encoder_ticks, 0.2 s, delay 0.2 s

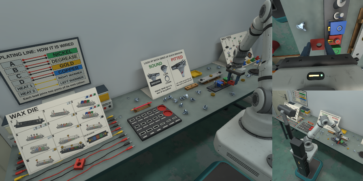R joints 50 29 114 0 36 -133, 372 -365 68, 1 0 -100, 99 -11 1, 47. Torso joints 466. Base. Camera -67 761 670, 72 -44 -53, -57 -82 -9
2611,2381,3349,2050,2458,532,47,466,0,0,2048

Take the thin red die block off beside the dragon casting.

2639,2419,3398,2046,2372,506,41,466,0,0,2048
